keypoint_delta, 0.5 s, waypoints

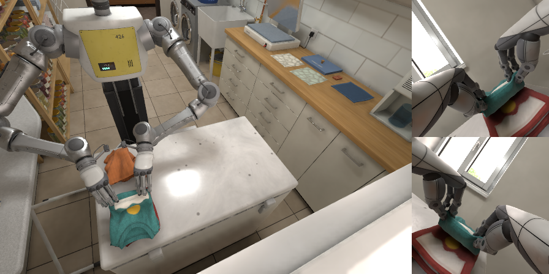R -283 717 304, 39 82 -43, 49 -58 -65, 2, tips 17 39 135, 26 56 136, 8 58 137, -11 52 131. L -185 717 346, 8 82 -57, -17 58 80, 1, tips 17 -41 135, 26 -58 137, 7 -59 139, -11 -52 131. Base. Camera 829, 6 74 66, 100 -9 0

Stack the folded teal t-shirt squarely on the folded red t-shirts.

R495520511494508516490516520t507547473i491471484m498482490r500500500 L495520511490508517490516523t507453473i491530485m497522488r500500500 B500500500
